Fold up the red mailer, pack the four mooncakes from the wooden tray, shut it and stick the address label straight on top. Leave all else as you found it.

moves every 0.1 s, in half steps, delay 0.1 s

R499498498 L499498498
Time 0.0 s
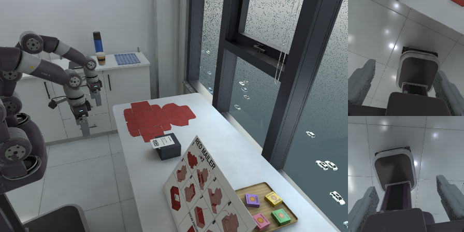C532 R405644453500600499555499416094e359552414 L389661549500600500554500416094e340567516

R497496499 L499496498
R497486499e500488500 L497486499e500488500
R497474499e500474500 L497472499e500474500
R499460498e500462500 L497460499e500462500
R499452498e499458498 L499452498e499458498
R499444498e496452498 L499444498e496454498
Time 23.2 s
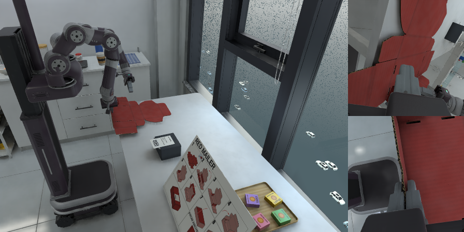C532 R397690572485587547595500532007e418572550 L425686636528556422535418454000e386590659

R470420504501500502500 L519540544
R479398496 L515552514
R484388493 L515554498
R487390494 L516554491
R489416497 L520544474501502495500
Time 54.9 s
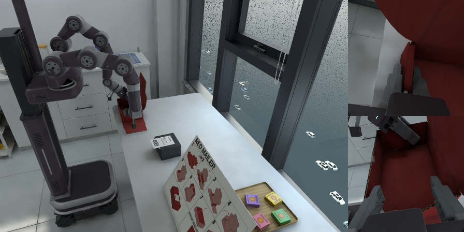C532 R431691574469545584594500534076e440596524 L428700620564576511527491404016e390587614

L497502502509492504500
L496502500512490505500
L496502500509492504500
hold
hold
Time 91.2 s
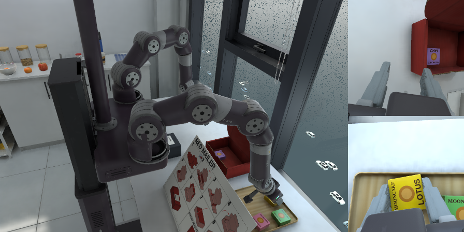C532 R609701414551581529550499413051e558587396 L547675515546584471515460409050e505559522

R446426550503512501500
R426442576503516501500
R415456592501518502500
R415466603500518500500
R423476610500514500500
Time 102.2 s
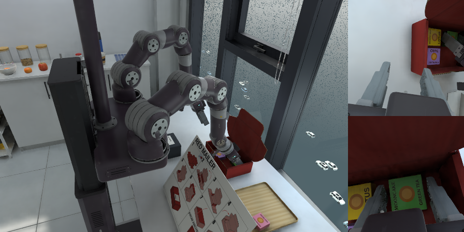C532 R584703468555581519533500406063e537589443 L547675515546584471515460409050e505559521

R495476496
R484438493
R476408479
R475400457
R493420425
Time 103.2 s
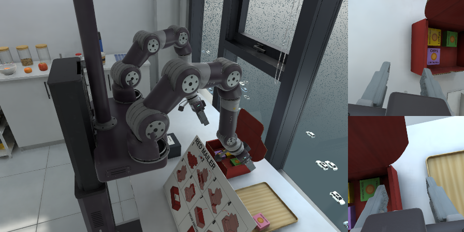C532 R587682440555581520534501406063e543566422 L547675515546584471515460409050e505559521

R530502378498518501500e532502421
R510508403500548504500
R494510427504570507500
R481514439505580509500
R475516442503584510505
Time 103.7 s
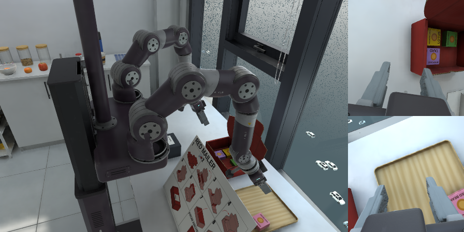C532 R594683412556582506507503400063e550566406 L547675515546584471515461409050e505560521

R473516442503586510500
R475516442503586510500
R475518442503584510500
R474518444503584510500
R474516444505584509500
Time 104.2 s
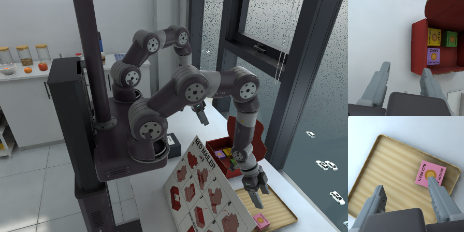C532 R589688396540587471437503422068e552569409 L547675515546584471515460409050e505559521

R479512457504566507500
R488506479502534503500
hold
hold
hold
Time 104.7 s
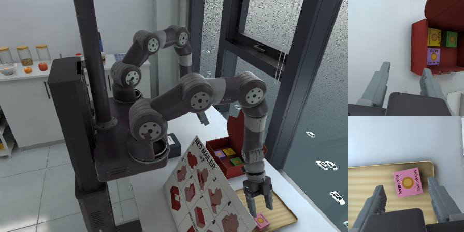C532 R585690387519589459409500458068e556571407 L547675515546584471515461409050e505559521

hold
R501516495
R502532487500498500500
R501538486
R502538487500496500500
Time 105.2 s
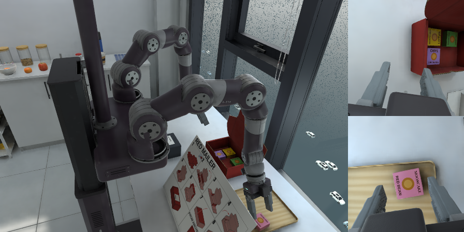C532 R585694386519589459410500457068e557574407 L547675515546584471515460409050e505559521

R501538486
R502536487
R500520493499498498500
hold
R497498499
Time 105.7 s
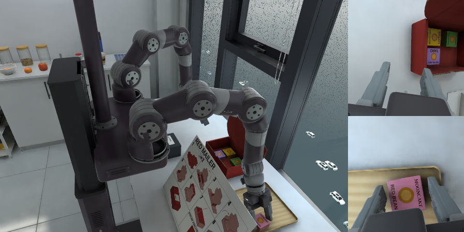C532 R586703383520589459411500455068e558583404 L547675515546584471515461409050e505559521

hold
hold
R497498499500500500472
hold
hold
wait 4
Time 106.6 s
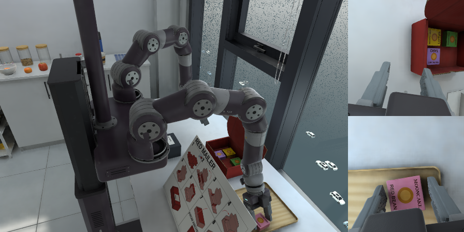C532 R586703383521589459411500455054e558583404 L547675515546584471515460409050e505559521

hold
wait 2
R497462499
R498428504502496499500
R497420527500478500500
R496438553498456501500
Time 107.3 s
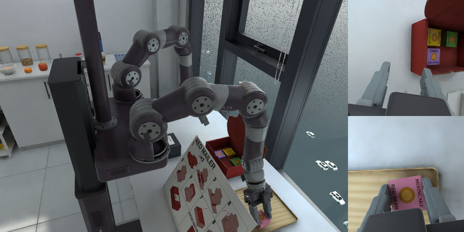C532 R586696384522589460411501454051e557576404 L547675515546584471515460409050e505559521

R500458579498436501500
R501472597500422500500
R503480605500416500500
R503480605500416500500
R503478605500416500500
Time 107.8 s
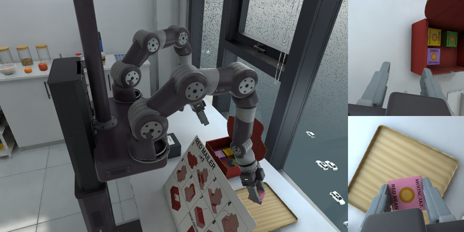C532 R586685404540589477450500413051e550565413 L547675515546584471515460409050e505560521

R505478606500414500500
R502480606500414500500
R495482605500420500500
R472490610501446502500
R452496619503474501500
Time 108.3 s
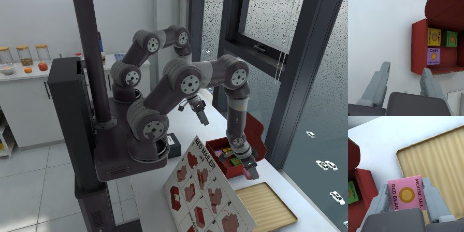C532 R587681431545589509522499403051e544562419 L547675515546584471515460409050e505559521

R433504623503492501500
R428512619
R445538588
R464566554
R484578524
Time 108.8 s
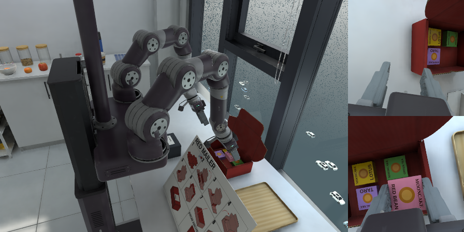C532 R572684459543589514533499406051e534565439 L546675515546584471515460409050e505559521

R494576506
R499562498
R499546498
R499524498
hold
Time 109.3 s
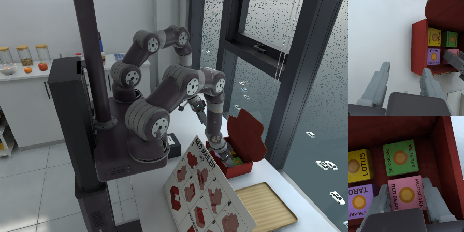C532 R570702462543589515533499406051e534582443 L547675515546584471515460409050e505559521

hold
hold
hold
R499498498500500500514 L511506480512494500496
R499492498500500500512 L524512462524490502500
R498464497 L528514453529488502500
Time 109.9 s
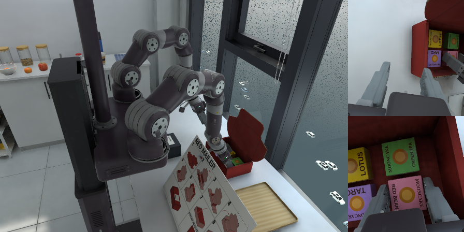C532 R570703463543589515533499406065e535583443 L548676513547585477518465408050e506560519

R500430496 L526512454529488502500
R502404487501500497500 L522512459529488502500
R507398473 L522512459527488503496
R519436442501500497500 L524514458526486501500e507520422
R533486418500500500496 L525518460524488502496
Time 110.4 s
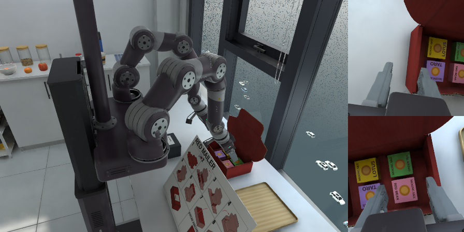C532 R571683459544588516534500406063e533566439 L556680502546589503529489405042e508562497

R539532433 L527538475520492502500
R540556465500500500496 L532554491510496501496
R531564493 L528562504
R524556505499500498496 L524556509
R518550508 L518550508
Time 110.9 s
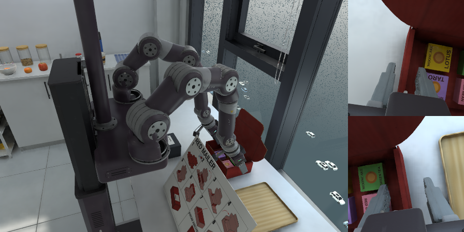C532 R581694449544588516534500406052e541573430 L563693498544589515533500406034e515574487

R515544505499500498496 L515542505
R508526502 L509526504
R501508502500500500496 L502508503502498499497
R498498501
R498498501502500499496 L497498499
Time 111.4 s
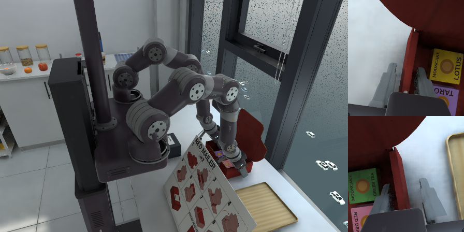C532 R584702450544588515534500406044e544582431 L566700499544588516534500406031e518583488

hold
R499498498500500500496 L500498500500500500496
L498498501
R499498498500500500496 L498498501500500500496
hold
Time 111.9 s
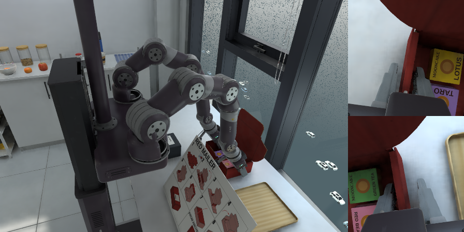C532 R584702450544588516534500406032e544582431 L566700499544588516534500406023e518583488

R498498501500500500496 L497498499500500500496
hold
R497498499500500500496 L499498498499500498496
R499498498
R499498498500500500496 L498498501500500500496
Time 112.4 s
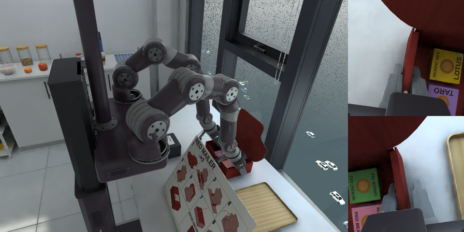C532 R584702450544588516534500406024e544582431 L566700499544588516534500406015e518583488

hold
R499498498500502500496
hold
R499498498500500500496 L497498502500500500496
hold
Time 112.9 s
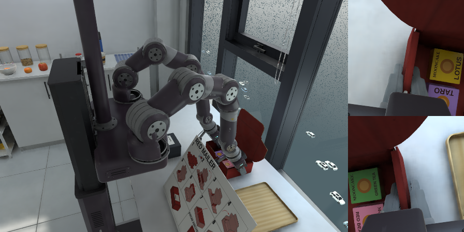C532 R584702450544588516534500406015e543582431 L566700499544588516534500406014e518583488

R500498496500500500496 L497498502
hold
R500498496500502500496
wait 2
R498486497 L497486502
R498472497 L496474500
R499466498 L496466500
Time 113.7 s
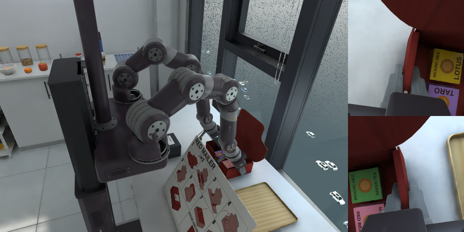C532 R584700450544589515534500406014e543580431 L566699499544588516534500406013e518581488

R499468498502500499500 L497468499
R499478498 L498478501
hold
hold
hold
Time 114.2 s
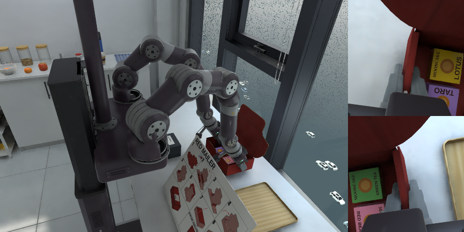C532 R584695450544588516534500406014e543576431 L566694499545588516534500406013e517577488

B500502500
B499509500
B498519500
L496498505 B497531500
B496541500
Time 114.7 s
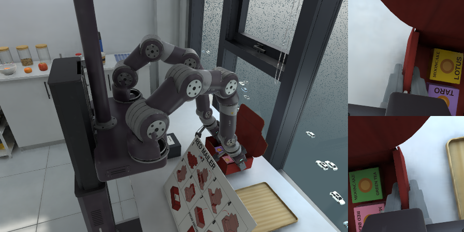C532 R582695453544588516534501406014e541576434 L565694501544588516534500406013e515577491

B494549500
B493557500
B493563501
B493567501
B493568500
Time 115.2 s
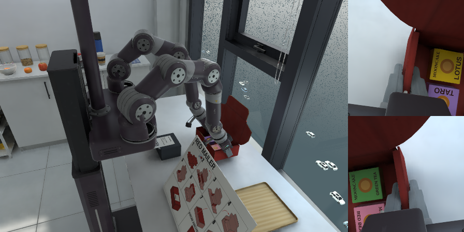C532 R570695477544588516534500406014e529576458 L553694526544588516534500406013e504577515

B493570500
B492570500
B492566500
B493561500
B494556501
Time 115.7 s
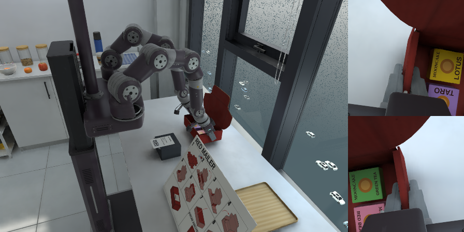C532 R555695510544588516534500406014e514576490 L537694559545588516534500406013e488577547

B495548501
B496539500
B497529500
B498519500
B498508500
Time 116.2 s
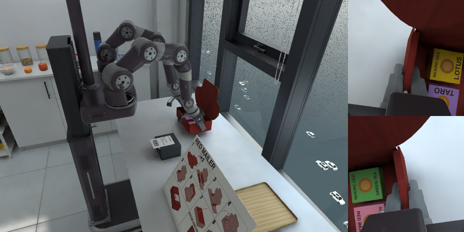C532 R544695532544588516534500406014e504576511 L527694580545588516534500406013e478577568

B493504500
B483505500
B471510499
B459514499
B450517500
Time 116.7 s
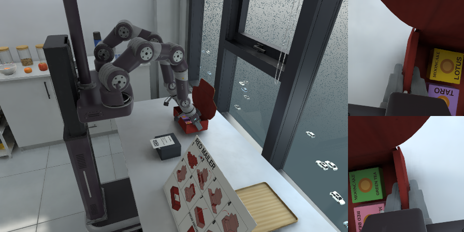C532 R538696532543589516534500406014e496576513 L520694581544588516534500406013e470577570

B442519500
B438520499
B437521499
B439521500
R500498500 B444519500
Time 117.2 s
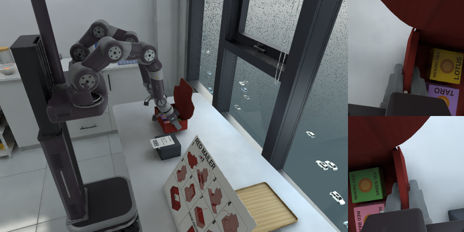C532 R505695532544588516534500406014e464576512 L488694580544588516534500406013e439577569

B451516500
B460513499
B472510499
B484506500
hold
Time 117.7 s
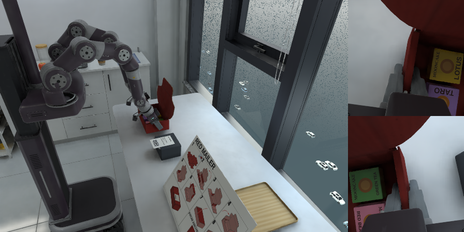C532 R480695531544588516534500406014e440576512 L463693580545588516533500406013e415577569

hold
hold
hold
hold
hold
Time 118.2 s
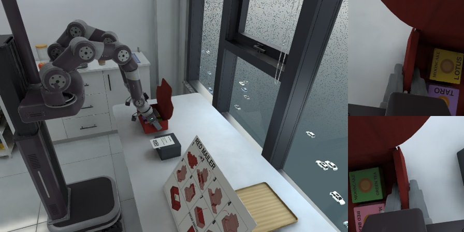C532 R480695531544588516534500406014e438576512 L463694580544588516534500406013e413577569

hold
hold
R480504493500500500500 L480502493
R460508487 L459506485
R449508481 L449508481
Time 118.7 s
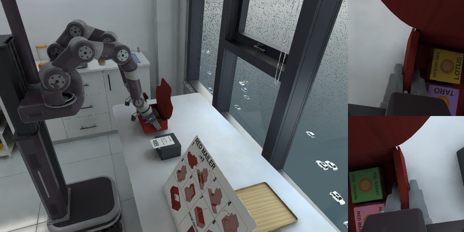C532 R477696531544588516534500406014e437576512 L460694579544588516534500406013e412577568

R450508483 L452508482
R460512487 L460512487
R471516489 L469516490
R483520494 L482520492
R494520497 L494518497
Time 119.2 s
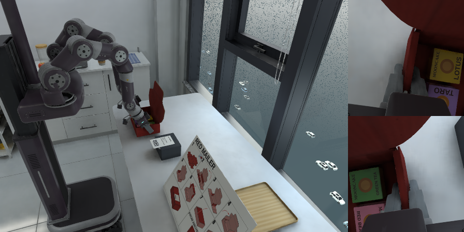C532 R467699527544588516534500406014e436578513 L450697576544588516534500406013e410578566

R497512499 L497510499
R497502499500500500518 L497502499500500500518
hold
hold
hold
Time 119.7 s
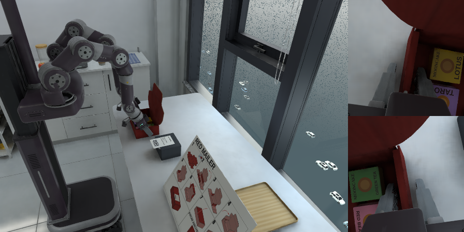C532 R467702527544588516534500406032e436581513 L449700576544588516534500406031e411581566

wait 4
R498498501 L498498501
hold
hold
hold
R497460499 L497460499
R496420498501500497500 L497420499501502497500
R494386490503500489500 L494390501502504487500
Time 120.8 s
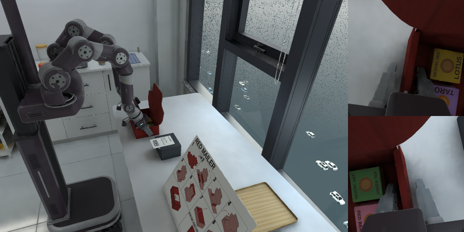C532 R467699527544588516534500406032e435578513 L450698576544588516534500406031e410578566

R495378480504500484500 L491384505502510480500
R511390468504500486500 L502404515493528476500
R529412458 L511432523486546476500
R543424454500498500500 L517448529481558476518
R548430456501490502500 L519446533477566476500
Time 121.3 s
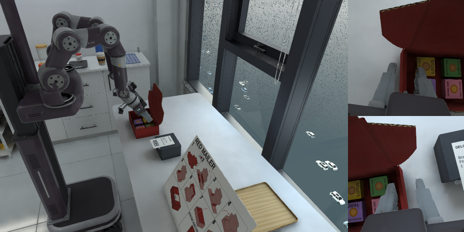C532 R469672521552584519535500406032e430555504 L450673578560580503515492401031e399559574

R548436460503480501500 L519442536475572473500
R539456472505460501500 L516442535475572473500
R528478488508442502500 L513446534476568475500
R520492498511432503518e526502466 L516446535476566475500e521532587
R519496505514426504500 L519444536476568475500
